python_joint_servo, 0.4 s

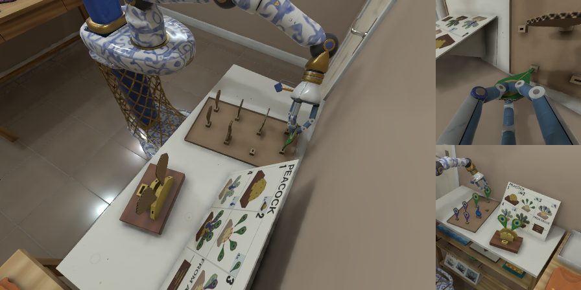R joints -5 71 -2 39 -41 69 -49, 739 -114 144, 13 -63 -76, 41 74 -54, 0, tips 0 -5 145, 6 3 145, -9 6 146. Torso joints 562. Base. Camera 687 -589 669, -22 47 -85, 87 48 4
arm.servo_j([-0.083, 1.246, -0.043, 0.683, -0.710, 1.201, -0.857])
arm.gripper.move(0.000)
arm.move_thumb(0.000, -0.005, 0.145)
arm.move_index(0.006, 0.003, 0.145)
arm.move_middle(-0.009, 0.006, 0.146)
torso.move(0.562)
base.move(0.000, 0.000, 0.000)

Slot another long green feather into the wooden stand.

arm.servo_j([-0.082, 1.215, -0.042, 0.689, -0.706, 1.220, -0.875])
arm.gripper.move(0.046)
arm.move_thumb(0.000, 0.025, 0.122)
arm.move_index(-0.029, -0.017, 0.108)
arm.move_middle(0.030, -0.017, 0.107)
